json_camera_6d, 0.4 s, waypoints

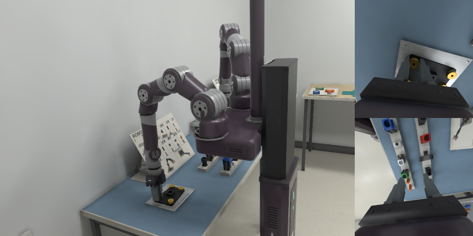R 283 2 1687, 8 96 28, -84 -8 53, 48. L -92 366 1364, 9 96 28, 43 -29 85, 25. Base. Camera 762, -8 -95 -29
{"right": {"position": [0.283, 0.002, 1.687], "rotation": [-0.533, 0.278, -0.800, -0.843, -0.085, 0.532], "gripper": 0.048}, "left": {"position": [-0.092, 0.366, 1.364], "rotation": [-0.898, -0.046, 0.438, 0.432, -0.288, 0.855], "gripper": 0.025}, "base": [0.000, 0.000, 0.000]}

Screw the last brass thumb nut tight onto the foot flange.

{"right": {"position": [0.283, 0.002, 1.688], "rotation": [-0.533, 0.277, -0.800, -0.843, -0.085, 0.532], "gripper": 0.048}, "left": {"position": [-0.090, 0.366, 1.365], "rotation": [-0.895, 0.205, -0.397, -0.437, -0.218, 0.873], "gripper": 0.036}, "base": [0.000, 0.000, 0.000]}
